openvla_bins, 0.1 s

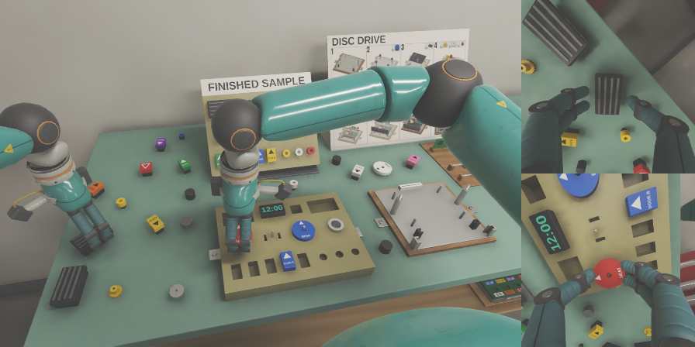R -36 109 568, -2 74 67, -4 67 -75, 36, tips 0 -27 145, 12 25 146, -12 27 146. L -334 109 589, -2 74 67, -79 -42 44, 53, tips 0 35 146, 12 -35 147, -12 -34 147. Base. Camera 1319, 1 -74 -67

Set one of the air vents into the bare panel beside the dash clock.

128 129 129 128 128 128 42 128 127 129 128 128 128 128 128 128 128 130 129 128 128 128 101 128 126 128 128 130 128 128 130 128 128 128 128
